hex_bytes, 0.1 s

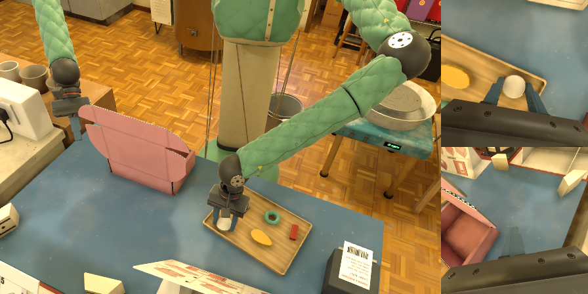R -416 746 768, 22 70 -68, -95 0 -31, 0. L 58 868 542, -7 99 -16, -91 0 40, 45. Camera 888, 4 71 71, 100 -5 0

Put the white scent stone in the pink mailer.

7FF804809800800800FFF80D83C6B5800800800ABC
